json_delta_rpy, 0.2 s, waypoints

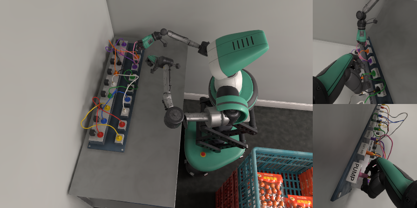R 643 -436 56, 86 -23 -45, 29 95 6, 4, tips 14 34 106, 18 60 108, 6 45 63, -10 43 56, -22 42 51. L 514 -128 176, 50 10 -86, -20 98 0, 11, tips 17 -29 106, 18 -65 108, 6 -44 74, -10 -40 66, -21 -39 59. Base. Camera 368 874 1412, 6 -51 -86, -100 -8 -2

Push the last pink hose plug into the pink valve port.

{"right": {"position": {"x": 0.9, "y": 0.4, "z": -0.5}, "rotation": {"roll": -0.1, "pitch": 0.2, "yaw": 0.0}, "grip": 0.14, "thumb": {"thumb_x": 3.1, "thumb_y": -7.3, "thumb_z": 0.4}, "index": {"index_x": -1.0, "index_y": 6.0, "index_z": 0.0}, "middle": {"middle_x": 0.0, "middle_y": -2.3, "middle_z": 8.5}, "ring": {"ring_x": 0.0, "ring_y": -2.4, "ring_z": 7.3}, "little": {"little_x": 1.0, "little_y": -3.4, "little_z": 6.3}}, "left": {"position": {"x": 1.1, "y": 0.5, "z": -0.1}, "grip": 0.12, "thumb": {"thumb_x": -0.1, "thumb_y": 0.2, "thumb_z": 0.1}, "index": {"index_x": -0.7, "index_y": -0.3, "index_z": -0.2}, "middle": {"middle_x": -0.6, "middle_y": -0.4, "middle_z": -0.6}, "ring": {"ring_x": -0.1, "ring_y": -0.1, "ring_z": -0.8}, "little": {"little_x": 0.5, "little_y": 0.2, "little_z": -0.6}}, "base": {"forward": 0.3, "left": -0.2, "turn_left": 0.0}}
